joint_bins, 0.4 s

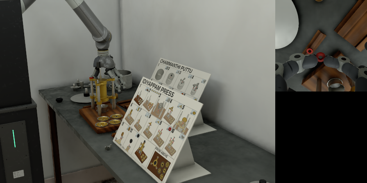R joints 65 48 -32 108 33 41 4, 52 -521 885, 0 -1 -100, -76 -64 1, 11, tips 0 -19 158, 30 96 175, 0 15 160, -30 97 175. Torso joints 843. Base. Camera -1775 181 1437, 86 -42 -29, -45 -89 -3

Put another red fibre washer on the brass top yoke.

117 94 94 131 89 170 143 0 128 128 128 128 128 129 128 128 128 128 126 129 128 128 128 128
